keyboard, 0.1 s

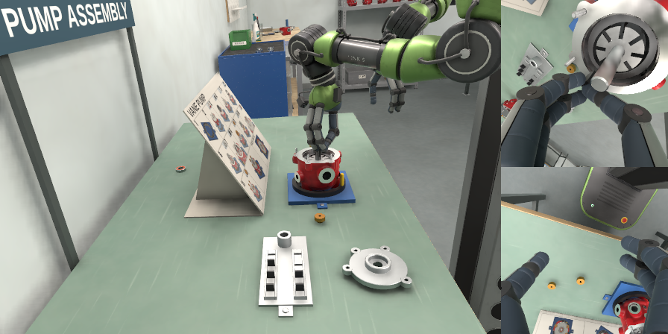R 367 319 1079, 0 100 0, 31 0 -95, 82, tips 0 -51 145, 12 49 146, -12 49 146. L 142 336 828, -16 87 -46, 75 42 52, 0, tips 0 6 145, 12 -7 146, -12 -4 146. Base. Camera 1319, -4 41 91, 100 9 0

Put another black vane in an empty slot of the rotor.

-
